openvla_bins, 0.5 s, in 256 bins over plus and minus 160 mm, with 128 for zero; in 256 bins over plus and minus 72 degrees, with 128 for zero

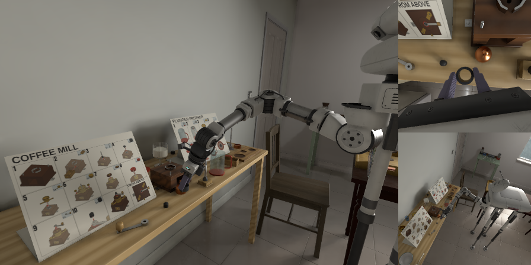R -61 210 860, -39 85 35, 37 -21 91, 39. Base. Camera 490, 3 -97 -24

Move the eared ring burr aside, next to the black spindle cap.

119 162 126 128 128 128 0 128 128 128
